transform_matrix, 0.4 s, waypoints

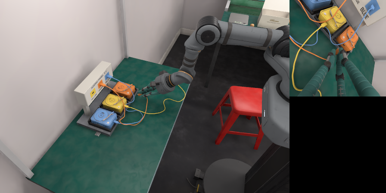R 700 -58 68, 75 5 -66, 66 4 75, 15. Camera 373 676 880, 27 -64 -72, -92 -39 -1
matrix: -0.066 0.662 0.747 0.700 0.998 0.040 0.053 -0.058 0.005 0.748 -0.663 0.068; gripper: 0.015

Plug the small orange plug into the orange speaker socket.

matrix: -0.004 0.660 0.751 0.713 1.000 0.004 0.002 -0.065 -0.001 0.751 -0.660 0.061; gripper: 0.000
